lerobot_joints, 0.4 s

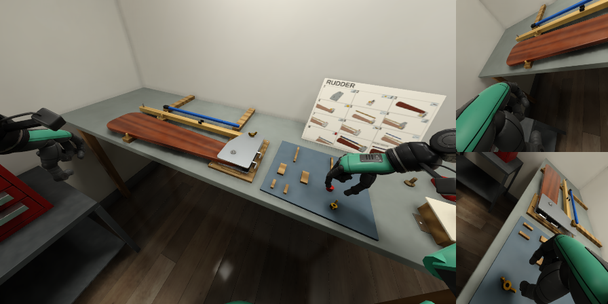R joints 80 122 -82 123 124 -53 -55, 320 -420 87, 2 0 -100, 72 69 2, 19, tips 15 23 124, 15 71 125, 7 44 74, -10 40 67, -21 39 60. L joints 94 74 -78 120 67 -72 48, 505 266 151, 0 -1 -100, -100 1 0, 28, tips 16 -17 107, 16 -76 108, 6 -43 74, -10 -40 66, -22 -39 60. Torso joints 240. Base. Head -15 33. Camera 143 -24 442, 74 -22 -64, -26 -96 3
{"right_j1.pos": 80.1, "right_j2.pos": 121.6, "right_j3.pos": -82.2, "right_j4.pos": 123.3, "right_j5.pos": 124.1, "right_j6.pos": -52.5, "right_j7.pos": -54.9, "right_grip.pos": 20, "right_thumb_x.pos": 15.2, "right_thumb_y.pos": 23.1, "right_thumb_z.pos": 124.0, "right_index_x.pos": 14.8, "right_index_y.pos": 70.6, "right_index_z.pos": 125.1, "right_middle_x.pos": 6.5, "right_middle_y.pos": 43.7, "right_middle_z.pos": 74.4, "right_ring_x.pos": -9.7, "right_ring_y.pos": 40.2, "right_ring_z.pos": 66.6, "right_little_x.pos": -21.4, "right_little_y.pos": 39.0, "right_little_z.pos": 60.1, "left_j1.pos": 93.8, "left_j2.pos": 74.5, "left_j3.pos": -77.5, "left_j4.pos": 120.0, "left_j5.pos": 67.3, "left_j6.pos": -72.0, "left_j7.pos": 47.6, "left_grip.pos": 29, "left_thumb_x.pos": 16.4, "left_thumb_y.pos": -17.2, "left_thumb_z.pos": 106.5, "left_index_x.pos": 16.2, "left_index_y.pos": -76.4, "left_index_z.pos": 107.8, "left_middle_x.pos": 5.9, "left_middle_y.pos": -43.3, "left_middle_z.pos": 74.3, "left_ring_x.pos": -10.1, "left_ring_y.pos": -40.4, "left_ring_z.pos": 66.3, "left_little_x.pos": -21.6, "left_little_y.pos": -39.1, "left_little_z.pos": 60.0, "t1.pos": 239.8, "forward.pos": 0.0, "left.pos": 0.0, "turn_left.pos": 0.0, "pan.pos": -15.3, "tilt.pos": 32.6}

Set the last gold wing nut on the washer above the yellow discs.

{"right_j1.pos": 81.2, "right_j2.pos": 122.5, "right_j3.pos": -86.9, "right_j4.pos": 121.6, "right_j5.pos": 127.2, "right_j6.pos": -55.0, "right_j7.pos": -65.3, "right_grip.pos": 20, "right_thumb_x.pos": 14.5, "right_thumb_y.pos": 23.2, "right_thumb_z.pos": 123.8, "right_index_x.pos": 14.6, "right_index_y.pos": 70.7, "right_index_z.pos": 125.0, "right_middle_x.pos": 5.7, "right_middle_y.pos": 43.8, "right_middle_z.pos": 74.0, "right_ring_x.pos": -9.8, "right_ring_y.pos": 41.0, "right_ring_z.pos": 66.1, "right_little_x.pos": -21.1, "right_little_y.pos": 39.7, "right_little_z.pos": 59.5, "left_j1.pos": 93.8, "left_j2.pos": 74.5, "left_j3.pos": -77.5, "left_j4.pos": 120.0, "left_j5.pos": 67.2, "left_j6.pos": -72.0, "left_j7.pos": 47.6, "left_grip.pos": 29, "left_thumb_x.pos": 16.3, "left_thumb_y.pos": -17.1, "left_thumb_z.pos": 106.6, "left_index_x.pos": 16.1, "left_index_y.pos": -75.8, "left_index_z.pos": 107.5, "left_middle_x.pos": 5.9, "left_middle_y.pos": -43.3, "left_middle_z.pos": 74.4, "left_ring_x.pos": -10.1, "left_ring_y.pos": -40.4, "left_ring_z.pos": 66.3, "left_little_x.pos": -21.4, "left_little_y.pos": -39.2, "left_little_z.pos": 60.1, "t1.pos": 239.8, "forward.pos": 0.0, "left.pos": 0.0, "turn_left.pos": 0.0, "pan.pos": -15.3, "tilt.pos": 32.6}
